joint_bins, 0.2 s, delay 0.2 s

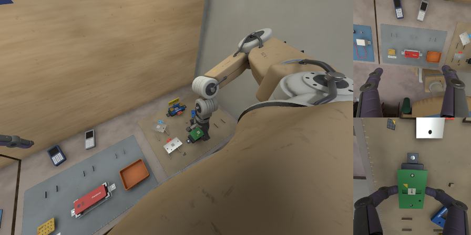R joints 82 58 -119 132 -66 -28 168, 218 -339 33, 1 -3 -100, 99 -14 1, 49, tips 0 -34 135, 0 32 135. L joints 138 22 -109 101 -83 42 -106, 358 198 373, 0 0 -100, 0 -100 0, 126, tips 0 75 146, 0 -74 147. Torso joints 570. Base. Head -42 54. Camera 71 -50 606, 43 -39 -82, -67 -75 0

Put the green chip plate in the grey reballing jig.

124 130 128 125 133 125 122 71 128 128 128 128 128 128 128 128 128 128 128 128 128 255 128 128 128 128 128 128 128 128 128 128 128 128
